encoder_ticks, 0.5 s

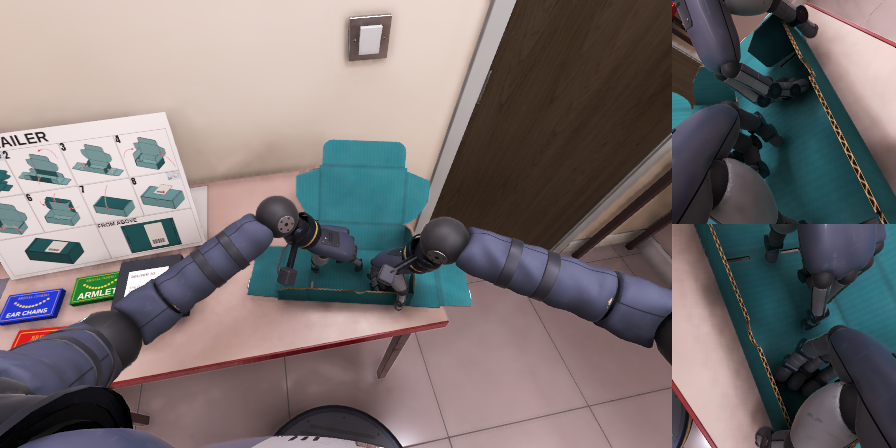R joints 51 34 -82 105 55 -64 28, 405 -55 27, -33 -12 -94, 66 68 -32, 44, tips 16 16 125, 21 75 126, 4 75 125, -12 76 122, -28 78 109. L joints 23 26 -42 98 55 -67 -43, 457 58 17, 8 1 -100, -18 98 0, 51, tips 15 -2 125, 15 -92 125, 6 -44 75, -10 -40 66, -21 -39 60. Torso joints 810. Base. Head 9 54. Camera 118 10 662, 58 9 -81, 15 -99 0
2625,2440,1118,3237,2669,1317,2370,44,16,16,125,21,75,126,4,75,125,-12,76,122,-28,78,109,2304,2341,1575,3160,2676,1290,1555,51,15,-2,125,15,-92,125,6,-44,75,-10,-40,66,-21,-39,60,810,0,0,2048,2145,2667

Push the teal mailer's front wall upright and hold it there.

2619,2434,1117,3217,2669,1328,2359,40,15,21,125,21,75,126,4,77,126,-12,77,122,-28,78,109,2299,2339,1574,3141,2679,1302,1541,36,19,-11,126,15,-88,126,6,-44,75,-10,-40,66,-21,-39,60,809,0,0,2048,2145,2667
